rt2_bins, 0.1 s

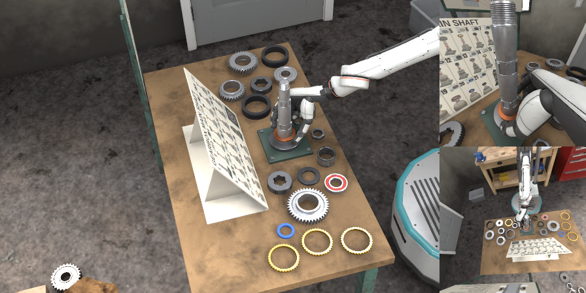R 771 -43 58, 46 33 -82, 57 -82 0, 49, tips 21 18 177, 21 115 179, 9 62 105, -14 57 94, -31 56 84. Camera 1065 1255 1510, -4 -66 -75, -98 15 -9

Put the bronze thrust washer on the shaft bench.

0 128 128 128 128 128 128 164 128 128 128 128 128 128 128 128 128 128 128 128 128 128 128
